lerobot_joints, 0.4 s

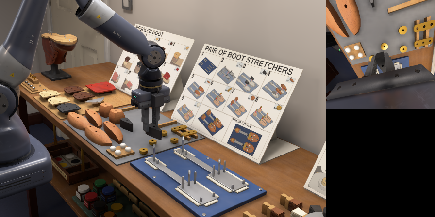R joints 23 34 94 0 52 -111, 452 -162 74, 0 1 -100, 100 -3 0, 24. Torso joints 456. Base. Camera -248 -1079 577, 59 72 -36, 78 -63 2
{"j1.pos": 22.6, "j2.pos": 33.5, "j3.pos": 94.1, "j4.pos": 0.5, "j5.pos": 52.3, "j6.pos": -111.2, "grip.pos": 22, "t1.pos": 455.9, "forward.pos": 0.0, "left.pos": 0.0, "turn_left.pos": 0.0}

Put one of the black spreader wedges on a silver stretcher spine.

{"j1.pos": 33.1, "j2.pos": 37.7, "j3.pos": 84.4, "j4.pos": -0.1, "j5.pos": 58.1, "j6.pos": -120.8, "grip.pos": 1, "t1.pos": 455.9, "forward.pos": 0.0, "left.pos": 0.0, "turn_left.pos": 0.0}
